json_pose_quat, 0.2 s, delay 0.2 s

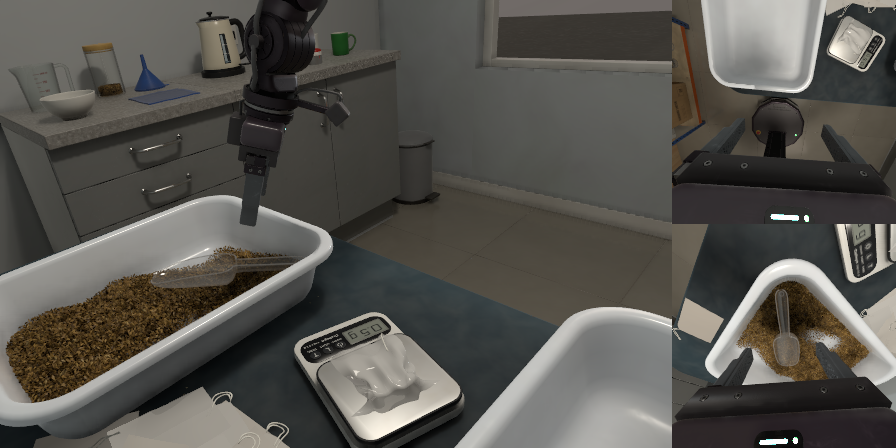R 591 -510 153, 22 -22 -95, 69 72 -1, 90. L 443 -24 357, 0 0 -100, 0 -100 0, 110. Camera 912 11 401, -60 -67 -44, -71 70 -9
{"right": {"position": [0.591, -0.510, 0.153], "rotation": [0.145, 0.367, 0.917, -0.061], "gripper": 0.090}, "left": {"position": [0.443, -0.024, 0.357], "rotation": [0.001, -1.000, 0.000, 0.001], "gripper": 0.110}}

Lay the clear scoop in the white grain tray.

{"right": {"position": [0.592, -0.510, 0.153], "rotation": [0.145, 0.367, 0.917, -0.059], "gripper": 0.110}, "left": {"rotation": [0.000, -1.000, 0.000, 0.000]}}
